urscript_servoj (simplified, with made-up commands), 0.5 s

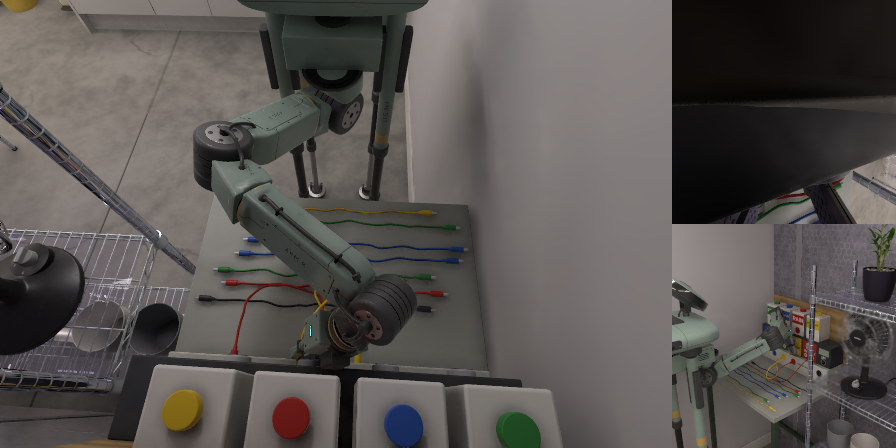R joints 36 115 -89 88 90 -109 45, 789 -21 138, 14 -49 -86, 1 -87 50, 12. Torso joints 573. Base. Camera 865 54 802, -45 -4 -89, -6 100 -2
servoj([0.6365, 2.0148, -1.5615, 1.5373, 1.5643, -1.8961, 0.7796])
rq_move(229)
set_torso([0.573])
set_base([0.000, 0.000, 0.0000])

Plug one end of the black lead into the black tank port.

servoj([0.6370, 2.0216, -1.5514, 1.5436, 1.5807, -1.9156, 0.8010])
rq_move(197)
set_base([0.000, 0.000, -0.0001])
